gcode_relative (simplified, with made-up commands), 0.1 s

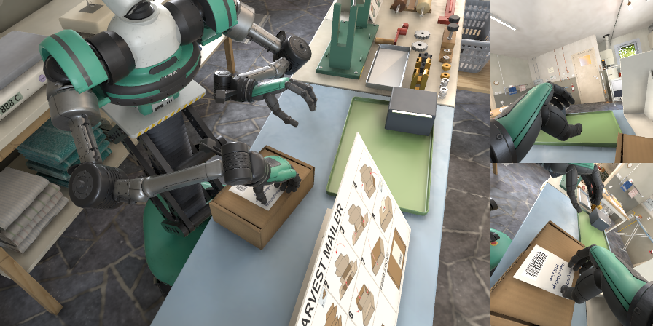R 529 -37 88, 0 1 -100, -9 100 1, 40, tips 15 19 124, 21 75 125, 4 74 125, -12 75 121, -27 77 109. L 456 153 158, 80 15 -58, -40 -59 -70, 45, tips 15 -17 125, 21 -77 125, 4 -77 125, -12 -77 121, -27 -80 109. Base. Camera 938 -422 784, -54 42 -73, 68 72 -9

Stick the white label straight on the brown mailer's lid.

T1 G91 G1 X0.0 Y0.0 Z0.0 A0.0 B0.0 C0.0 S39.8
T2 G91 G1 X2.6 Y8.3 Z1.2 A0.0 B0.0 C1.3 S44.2
